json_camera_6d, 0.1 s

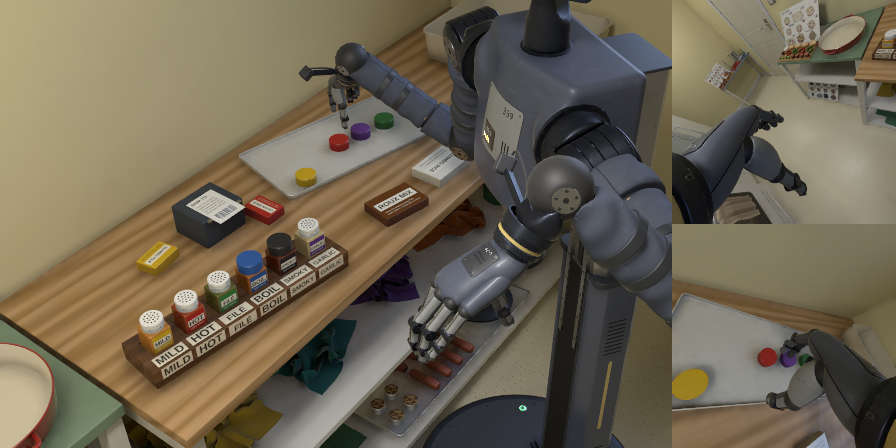R 11 -264 2143, 7 79 60, -21 -58 79, 67, tips 14 5 124, 24 88 125, 6 88 125, -10 40 66, -21 39 59. L 155 129 1088, 6 79 61, 96 -22 18, 96, tips 15 12 123, 21 -106 124, 4 -106 125, -13 -107 122, -28 -104 102. Base. Camera 1238, -6 -79 -61
{"right": {"position": [0.011, -0.264, 2.143], "rotation": [-0.976, 0.178, -0.125, -0.206, -0.582, 0.787], "gripper": 0.067, "thumb": [0.014, 0.005, 0.124], "index": [0.024, 0.088, 0.125], "middle": [0.006, 0.088, 0.125], "ring": [-0.010, 0.040, 0.066], "little": [-0.021, 0.039, 0.059]}, "left": {"position": [0.155, 0.129, 1.088], "rotation": [-0.277, -0.574, 0.771, 0.959, -0.218, 0.182], "gripper": 0.096, "thumb": [0.015, 0.012, 0.123], "index": [0.021, -0.106, 0.124], "middle": [0.004, -0.106, 0.125], "ring": [-0.013, -0.107, 0.122], "little": [-0.028, -0.104, 0.102]}, "base": [0.000, 0.000, 0.000]}

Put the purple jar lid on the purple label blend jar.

{"right": {"position": [0.033, -0.284, 2.198], "rotation": [-0.983, 0.156, -0.098, -0.173, -0.595, 0.785], "gripper": 0.068, "thumb": [0.014, 0.005, 0.124], "index": [0.024, 0.088, 0.125], "middle": [0.006, 0.088, 0.125], "ring": [-0.010, 0.040, 0.066], "little": [-0.022, 0.040, 0.059]}, "left": {"position": [0.155, 0.129, 1.088], "rotation": [-0.277, -0.573, 0.771, 0.959, -0.218, 0.182], "gripper": 0.096, "thumb": [0.015, 0.012, 0.123], "index": [0.021, -0.106, 0.124], "middle": [0.004, -0.106, 0.125], "ring": [-0.013, -0.107, 0.122], "little": [-0.028, -0.104, 0.102]}, "base": [0.000, 0.000, 0.000]}
